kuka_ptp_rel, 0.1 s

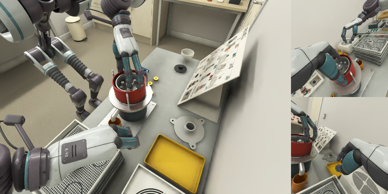R joints -39 115 69 83 153 -41 -52, 857 -357 180, 15 46 -88, 69 58 43, 15, tips 21 40 153, 30 76 154, 6 75 154. L joints 144 28 -101 111 62 -49 73, 730 -154 203, 9 -25 -96, -85 48 -21, 96, tips 21 -2 156, 29 -107 158, 5 -130 154. Torso joints 285. Base. Camera 978 -442 540, -31 55 -77, 86 50 1

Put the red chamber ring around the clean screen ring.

R: PTP_REL {A1 0.05, A2 0.01, A3 -0.01, A4 0.01, A5 -0.03, A6 0.00, A7 0.05}
R: GRIP(14.8)
L: GRIP(81.1)
